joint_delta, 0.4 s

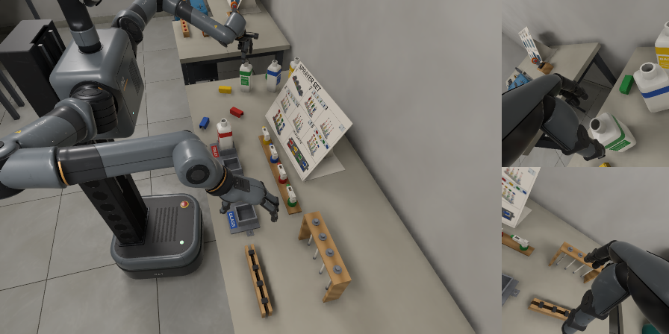R joints 86 128 -88 127 95 -48 20, 471 -467 1084, -1 0 -100, 100 0 -1, 96, tips 17 -13 122, 29 106 123, 6 107 125, -18 107 121. L joints 42 92 -56 114 53 -85 112, 533 476 952, -1 0 -100, -32 -95 0, 79, tips 17 1 124, 28 -95 125, 6 -95 125, -13 -40 66. Torso joints 647. Base. Camera 444 -873 1720, 5 64 -76, 100 -8 0

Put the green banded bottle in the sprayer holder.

Rt500500500i500500500m500500500r500500500 L469467479481454526526486t500493500i500507500m500508500r500500500
